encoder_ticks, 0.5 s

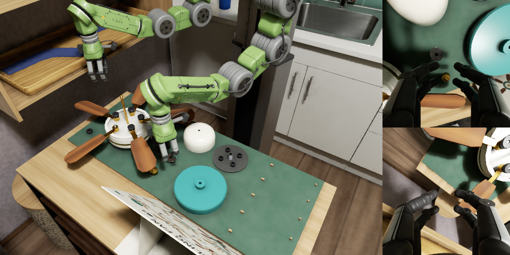R joints 4 5 71 42 105 165 42, 555 -229 174, 0 0 -100, 51 86 0, 31, tips 18 -24 147, 18 24 146, -18 23 146, -18 -23 146. L joints 1 0 55 59 118 150 18, 534 203 87, 0 0 -100, 17 99 0, 27, tips 19 22 146, 18 -21 147, -18 -21 146, -18 22 147. Torso joints 740. Base. Camera 812 760 786, -41 -59 -69, -81 59 -3
2092,2107,2853,2532,3238,3927,2520,31,18,-24,147,18,24,146,-18,23,146,-18,-23,146,2057,2046,2671,2724,3390,3759,2248,27,19,22,146,18,-21,147,-18,-21,146,-18,22,147,740,0,0,2048

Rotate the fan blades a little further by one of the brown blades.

2092,2108,2852,2532,3239,3927,2521,32,19,-24,147,18,23,146,-18,24,147,-18,-23,147,2056,2087,2641,2705,3403,3743,2257,28,19,22,146,18,-22,147,-18,-22,146,-18,22,147,740,0,0,2048
